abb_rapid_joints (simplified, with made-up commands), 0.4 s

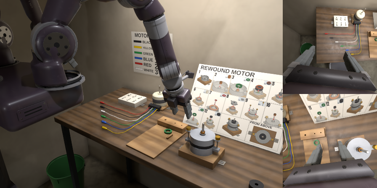R joints 26 28 58 76 118 11 40, 471 -343 144, 42 -1 -91, -4 -100 -1, 53. L joints 22 5 36 124 118 19 30, 402 256 293, 48 -11 -87, -22 -98 1, 94. Torso joints 878. Base. Camera -279 -745 571, 72 58 -37, 61 -79 -5
T_ROB_R: MoveAbsJ [25.6,28.4,58.2,75.9,117.8,11.2,40.2], v10, fine, tool0;
T_ROB_R: g_MoveTo 52.5;
T_ROB_L: MoveAbsJ [21.9,4.5,35.8,123.6,117.9,18.9,30.1], v10, fine, tool0;
T_ROB_L: g_MoveTo 94.0;
Set_torso [877.5];
Set_base [0.0,0.0,0.0];

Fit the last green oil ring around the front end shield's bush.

T_ROB_R: MoveAbsJ [15.5,34.8,75.3,52.2,131.1,10.9,32.2], v300, fine, tool0;
T_ROB_L: MoveAbsJ [21.9,4.5,35.8,123.6,117.9,19.0,30.1], v10, fine, tool0;
Set_base [0.1,-0.1,0.0];
